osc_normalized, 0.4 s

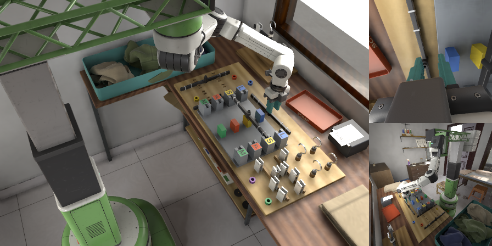R 774 10 94, -1 0 -100, -100 -6 1, 30. Base. Camera -27 -802 1223, 28 60 -75, 90 -44 -2

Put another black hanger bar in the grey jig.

[0.093, 0.008, -0.061, 0.000, 0.002, 0.010, 0.37, 0.000, 0.000, 0.000]
